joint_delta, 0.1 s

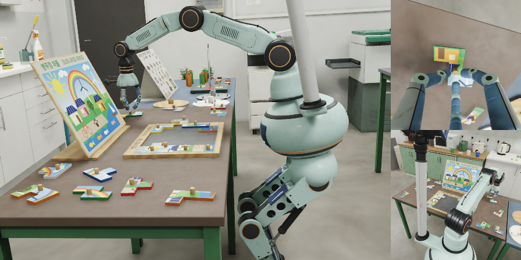R joints 14 50 55 3 64 92, 617 -161 48, 1 0 -100, -30 -95 0, 23, tips 0 -20 147, 17 10 146, -17 10 147. Torso joints 195. Base. Camera 142 1630 402, 10 -96 -26, -99 -9 -6

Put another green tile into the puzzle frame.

R499501502500497501501t500500500i500500500m500500500 B500500500
